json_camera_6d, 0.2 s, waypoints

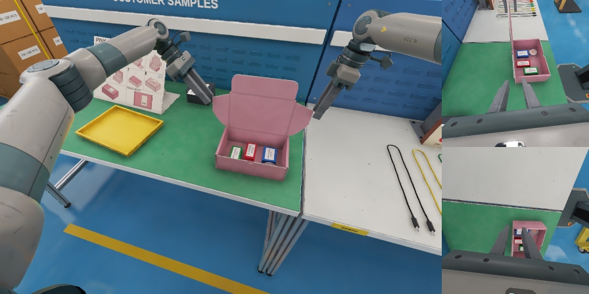R 322 -117 695, -22 69 69, -32 62 -72, 34. L -48 -182 766, 62 67 42, -20 65 -74, 34. Base. Head 14 45. Camera 614, 0 -70 -71
{"right": {"position": [0.322, -0.117, 0.695], "rotation": [0.922, 0.376, -0.088, -0.320, 0.617, -0.719], "gripper": 0.034}, "left": {"position": [-0.048, -0.182, 0.766], "rotation": [0.760, -0.374, -0.531, -0.198, 0.645, -0.738], "gripper": 0.034}, "base": [0.000, 0.000, 0.000], "head": [0.245, 0.787]}

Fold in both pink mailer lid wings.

{"right": {"position": [0.321, -0.117, 0.697], "rotation": [0.926, 0.368, -0.082, -0.311, 0.624, -0.717], "gripper": 0.034}, "left": {"position": [-0.048, -0.182, 0.765], "rotation": [0.768, -0.369, -0.523, -0.190, 0.649, -0.737], "gripper": 0.034}, "base": [0.001, 0.000, 0.000], "head": [0.245, 0.786]}
